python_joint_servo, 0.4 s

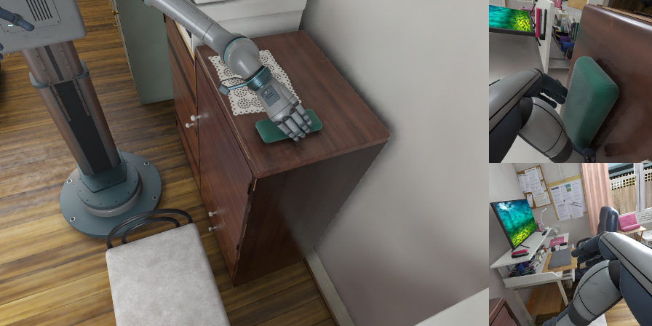R joints 143 59 74 142 38 74 -60, 457 -24 1272, 49 68 -54, 87 -46 21, 93, tips 15 -10 122, 21 103 119, 4 105 123, -13 105 119, -28 101 98. L joints 121 -6 -41 73 -105 16 79, 700 487 1046, 11 64 -76, -99 16 -2, 80, tips 15 0 122, 21 -95 122, 4 -95 123, -12 -95 120, -28 -95 102. Torso joints 846. Camera 1111 51 1645, -47 36 -80, 50 86 9
right.servo_j([2.494, 1.035, 1.286, 2.481, 0.669, 1.293, -1.042])
right.gripper.move(0.093)
right.move_thumb(0.015, -0.010, 0.122)
right.move_index(0.021, 0.103, 0.119)
right.move_middle(0.004, 0.105, 0.123)
right.move_ring(-0.013, 0.105, 0.119)
right.move_little(-0.028, 0.101, 0.098)
left.servo_j([2.111, -0.101, -0.716, 1.279, -1.829, 0.277, 1.387])
left.gripper.move(0.080)
left.move_thumb(0.015, 0.000, 0.122)
left.move_index(0.021, -0.095, 0.122)
left.move_middle(0.004, -0.095, 0.123)
left.move_ring(-0.012, -0.095, 0.120)
left.move_little(-0.028, -0.095, 0.102)
torso.move(0.846)

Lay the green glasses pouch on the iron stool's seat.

right.servo_j([2.493, 1.033, 1.285, 2.480, 0.667, 1.292, -1.040])
left.servo_j([2.116, -0.066, -0.662, 1.276, -1.829, 0.226, 1.368])
left.move_ring(-0.012, -0.096, 0.120)
